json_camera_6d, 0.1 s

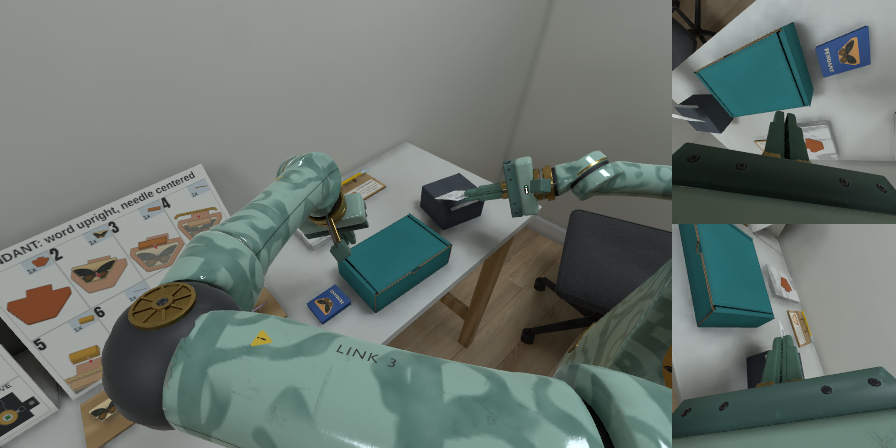R 296 -63 722, -82 12 55, -30 -92 -25, 0. L 24 27 645, 30 42 86, -95 19 24, 3. Base. Camera 1430, -10 -72 -69
{"right": {"position": [0.296, -0.063, 0.722], "rotation": [-0.482, 0.368, -0.795, -0.297, -0.922, -0.247], "gripper": 0.000}, "left": {"position": [0.024, 0.027, 0.645], "rotation": [0.064, 0.887, -0.457, -0.951, 0.193, 0.242], "gripper": 0.003}, "base": [0.000, 0.000, 0.000]}

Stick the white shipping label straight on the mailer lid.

{"right": {"position": [0.249, -0.037, 0.704], "rotation": [-0.439, 0.380, -0.814, -0.321, -0.913, -0.253], "gripper": 0.000}, "left": {"position": [0.024, 0.028, 0.645], "rotation": [0.064, 0.887, -0.458, -0.951, 0.193, 0.242], "gripper": 0.006}, "base": [0.000, 0.000, 0.000]}
